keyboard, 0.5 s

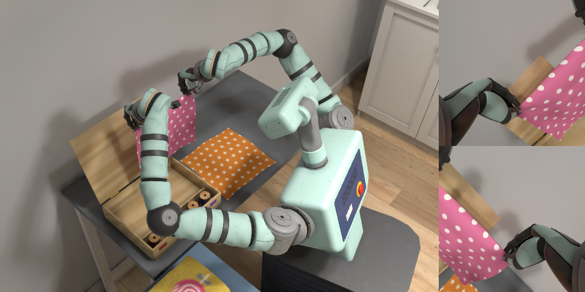R -112 986 1173, -10 99 9, -73 -13 67, 0, tips 13 33 103, 18 44 104, 4 45 105. L -253 986 1022, -10 99 10, 73 14 -67, 0, tips 14 -34 103, 18 -45 105, 4 -43 103. Base. Camera 1332, -1 72 69, 100 1 0

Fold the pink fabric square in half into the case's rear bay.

R> a9 f4 s7 L> a9 f4 s7
